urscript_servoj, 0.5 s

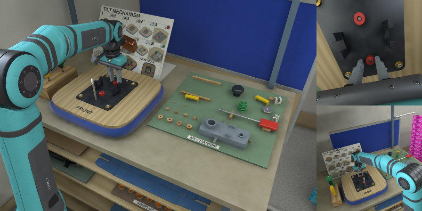R joints 28 3 104 0 72 16, 605 -291 83, 0 0 -100, 70 72 0, 29. Base. Camera -415 -235 739, 76 -18 -63, -25 -97 -1
servoj([0.4924, 0.0550, 1.8217, 0.0055, 1.2628, 0.2783])
rq_move(187)
set_base([0.000, 0.000, 0.0000])

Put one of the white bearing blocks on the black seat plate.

servoj([0.6522, 0.0476, 1.7840, 0.0036, 1.3050, 0.1519])
set_base([0.000, 0.000, 0.0006])
